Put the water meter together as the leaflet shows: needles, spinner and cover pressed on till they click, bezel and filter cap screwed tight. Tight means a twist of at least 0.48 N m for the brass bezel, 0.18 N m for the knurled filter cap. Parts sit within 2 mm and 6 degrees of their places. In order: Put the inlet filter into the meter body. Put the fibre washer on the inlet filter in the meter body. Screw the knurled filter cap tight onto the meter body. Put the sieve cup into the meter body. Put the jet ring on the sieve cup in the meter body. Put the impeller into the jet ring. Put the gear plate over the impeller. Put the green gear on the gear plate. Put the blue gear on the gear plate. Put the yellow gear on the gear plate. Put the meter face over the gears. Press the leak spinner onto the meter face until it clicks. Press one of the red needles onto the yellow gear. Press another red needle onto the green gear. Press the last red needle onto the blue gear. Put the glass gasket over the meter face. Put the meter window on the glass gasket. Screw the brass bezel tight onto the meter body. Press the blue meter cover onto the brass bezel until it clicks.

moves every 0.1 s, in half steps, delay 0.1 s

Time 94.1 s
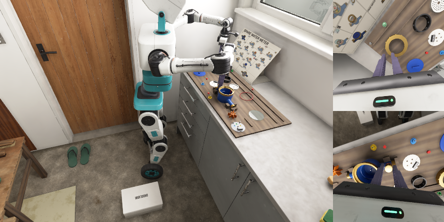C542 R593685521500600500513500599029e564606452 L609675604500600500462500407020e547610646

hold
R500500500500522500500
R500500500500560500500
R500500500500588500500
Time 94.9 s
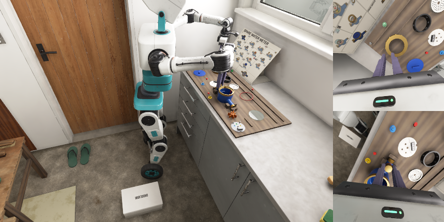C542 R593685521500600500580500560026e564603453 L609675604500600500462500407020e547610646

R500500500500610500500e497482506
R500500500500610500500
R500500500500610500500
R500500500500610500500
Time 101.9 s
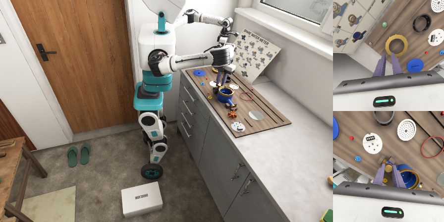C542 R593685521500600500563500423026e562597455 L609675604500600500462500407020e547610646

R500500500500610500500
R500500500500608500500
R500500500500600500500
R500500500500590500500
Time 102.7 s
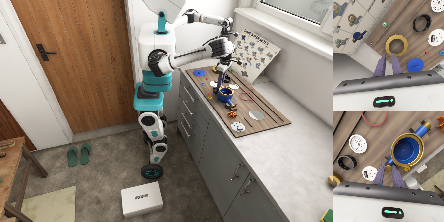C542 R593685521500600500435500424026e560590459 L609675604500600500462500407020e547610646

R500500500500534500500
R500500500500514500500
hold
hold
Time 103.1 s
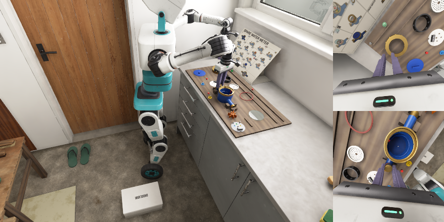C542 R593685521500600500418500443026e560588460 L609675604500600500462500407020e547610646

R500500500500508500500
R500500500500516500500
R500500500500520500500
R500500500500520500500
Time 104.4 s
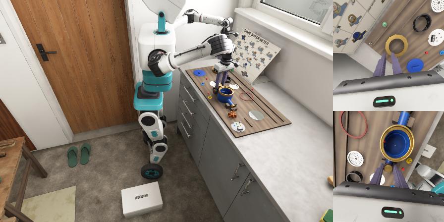C542 R593685521500600500410500455032e560587461 L609675604500600500462500407020e547610646

hold
R500498500
R500488500
R502472499
R505456502
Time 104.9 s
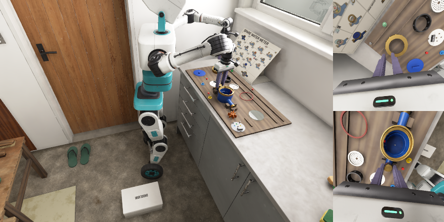C542 R593683521500600500410500455032e559587461 L609675604500600500462500407020e547610646

R513450507500496500488
R544468522500488500500
R577494538500480500500
R592522546498476501500
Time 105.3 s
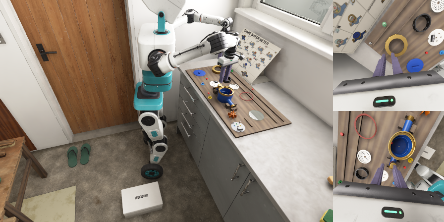C542 R600675524500600500413500450032e559585462 L608674603500600500462500407020e547610646

R596538549499474498500
R587544544501476497500
R574542537501480497500
R553536526501488497500
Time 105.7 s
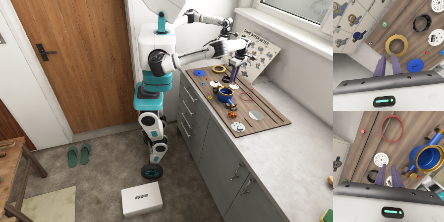C542 R619683534498600500424499435020e566600481 L609675604500600500462500407020e547610646

R531528515500494496500
R514516506
hold
hold
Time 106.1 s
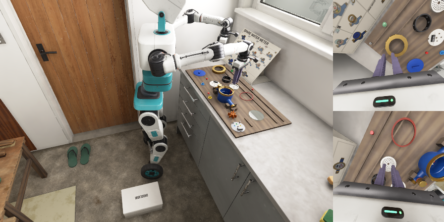C542 R625688537499600500427500432020e567610490 L609675604500600500462500407020e547610646

hold
R502514499
R502528499
R502538499
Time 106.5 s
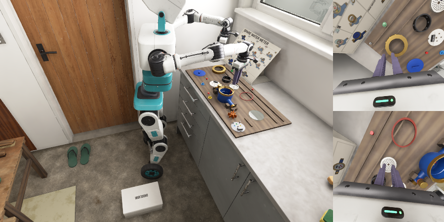C542 R625690537500600500427500432020e567610490 L609675604500600500462500407020e547610646

R502538499
R500526500
R500512500500500500515
R500504500
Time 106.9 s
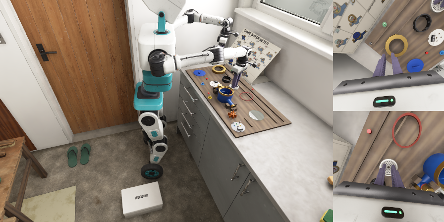C542 R625696537500600500427500432020e567614491 L609675604500600500462500407020e547610646

hold
hold
hold
hold
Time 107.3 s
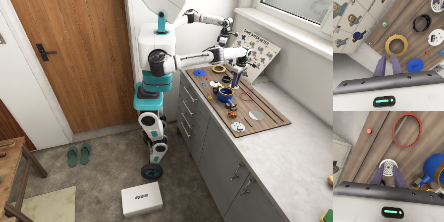C542 R625696537500600500427500432032e567614491 L609675604500600500462500407020e547610646

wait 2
R500486500
R498468496
R484442479500498500500
R469426460
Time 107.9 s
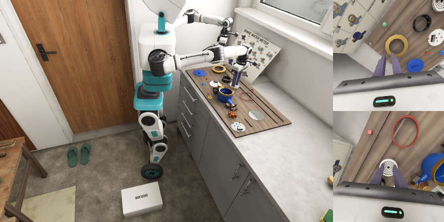C542 R625692536500600500427500432032e567612490 L609675604500600500462500407020e547610646

R456422439502496499500e487414407
R445428427500494500500
R437440416501494502500
R435456412499494503500
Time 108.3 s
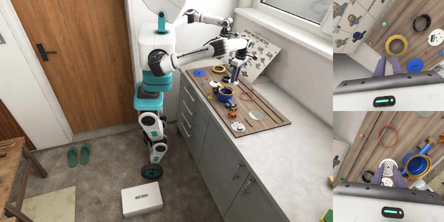C542 R615676522501600500429501429032e564595471 L609675604500600500462500407020e547610646

R435474412499494503500
R439490419499494503500
R456506442
R476514468
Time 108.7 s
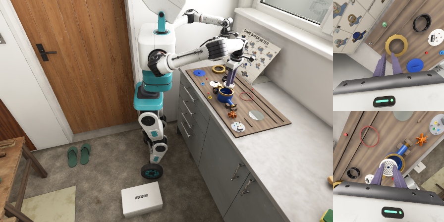C542 R601671504501600500432501427032e555587449 L609675604500600500462500407020e547610646

R491512487
hold
hold
R499500498
R499502498
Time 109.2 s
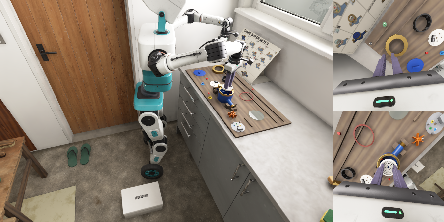C542 R599673502500600500432500426032e554587445 L609675604500600500462500407020e547610646

R499512498
R500524500
R500532500
R500538500
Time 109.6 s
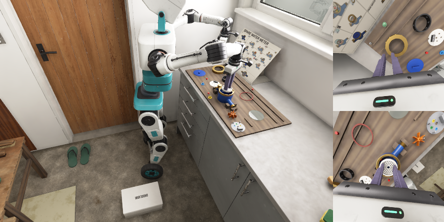C542 R599677501500600500432500426032e554588445 L609675604500600500462500407020e547610646

R499538498
R500536500e508510507
R500530500
R500522500500500500500
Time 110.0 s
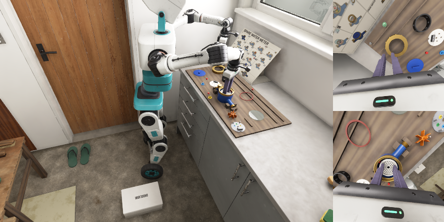C542 R599685501500600500432500426032e556591445 L609675604500600500462500407020e547610646

R500518500
R500514500
R500510500
hold
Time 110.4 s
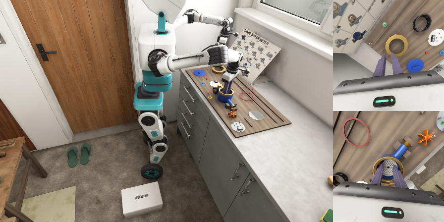C542 R599688501500600500432500426032e557593446 L609675604500600500462500407020e547610646

hold
hold
R500508500
R500518500
R500526500
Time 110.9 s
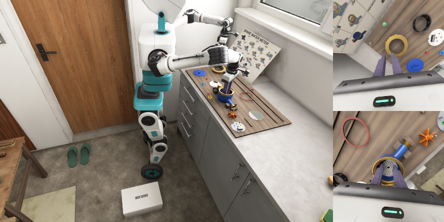C542 R599690501500600500432500426032e557593446 L609675604500600500462500407020e547610646

R500526500
R500522500
R500514500
hold
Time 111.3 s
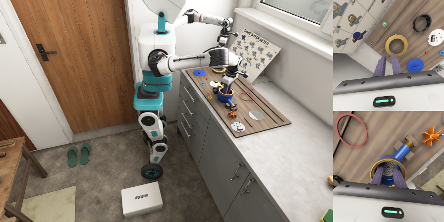C542 R599695501500600500432500426032e559596447 L609675604500600500462500407020e547610646

hold
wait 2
R499502498498500501495
hold
R500502500500500500495
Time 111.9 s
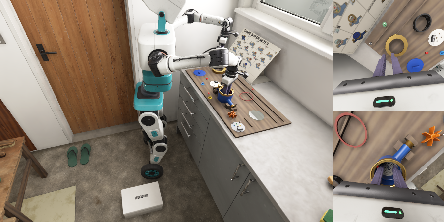C542 R599695501500600500432500426031e559596447 L609675604500600500462500407020e547610646

R500502500
R500494500 L502502490
R500480500 L505504475
R500462500 L508508448
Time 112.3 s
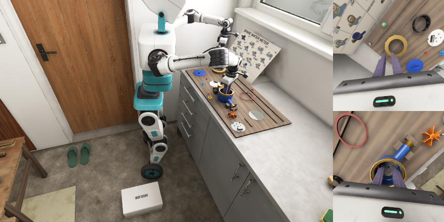C542 R599694501500600500432500426027e559596447 L609675602500600500462500407020e547610646

R500450500 L514512416e536494449
R502446499 L520516392
R502444499 L523518381
R501442497 L520520380
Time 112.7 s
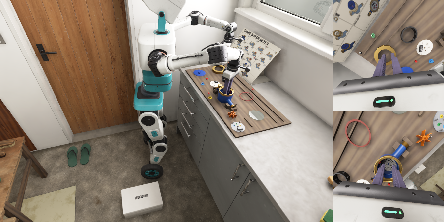C542 R599683501500600500432500426027e556592445 L612678583500600501462500407020e555610635

R501436493 L519520388
R500444466500500500495 L515522408
R503464424e465488451 L511522440
R503486392 L506518469
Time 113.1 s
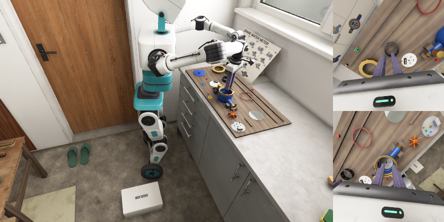C542 R600671496501600500432500426027e552587442 L616682561499600501462500407020e563613616

R505498382e460524424
R506504379e461540426
R505506377498500501500
R503508378
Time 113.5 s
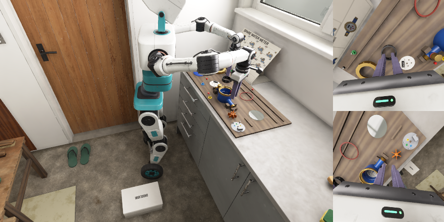C542 R601670470500600501432501426022e543591426 L616684559500600501462500407020e564614612

R506506379e461540448
R506506384
R504510389
R503512412
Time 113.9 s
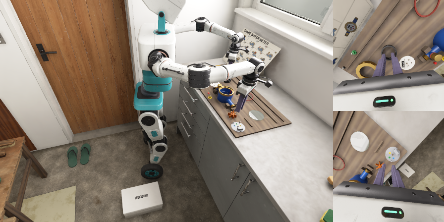C542 R602672444500600501432500426022e534599414 L616684559500600500462500407020e564614613

R501516443
R501514472
R502506490
hold
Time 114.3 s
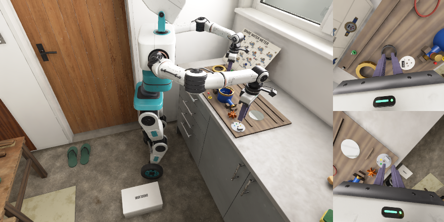C542 R602675433500600500432500426022e530603411 L616684559500600500462500407020e564614613

hold
R500500500
hold
L500506500
L501516497
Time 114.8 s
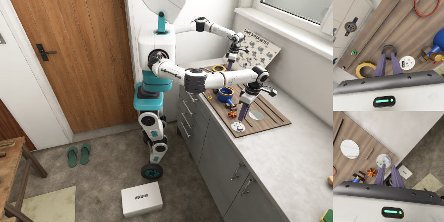C542 R602675433500600500432500426022e530603411 L616684559500600500462500407020e564614613

L500528496
L499536498
L500538500497500499500
L500532500
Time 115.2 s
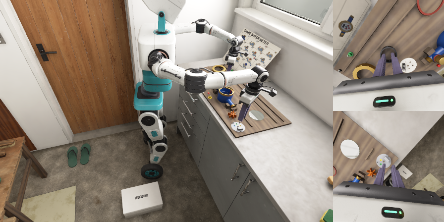C542 R602675433500600500432500426022e530603411 L616691558500600500462500407020e565617612

L500524500500500500500
L502512499
L499506498500500500515
hold
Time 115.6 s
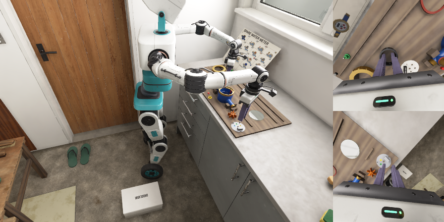C542 R602675433500600500432500426022e530603411 L617695558500600500462500407020e565619612

hold
hold
hold
hold
L500484500
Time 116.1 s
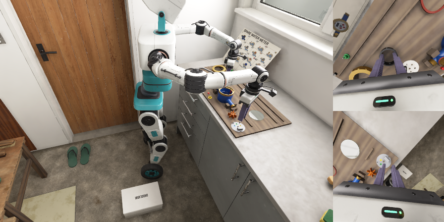C542 R602675433500600500432500426022e530603411 L616695558500600500462500407033e565619613

L499468494
L490452469500498500500
L482442441500496500500
L475442418500494500500
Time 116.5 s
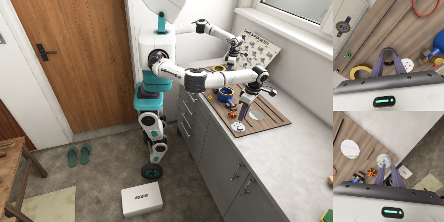C542 R602675433500600500432500426022e530603411 L615687554500600499463499407033e565617611

L470448405500492500500
L469452399500492500500
L466456398500494500500e496470420
L468464402500494500500
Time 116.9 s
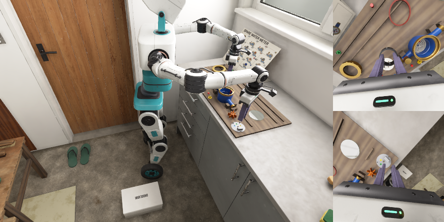C542 R602675433500600500432500426022e530603411 L608676533500600500468500405033e566611597

L471476411500494500500
L479490434
L486498457
L494500480497500499500
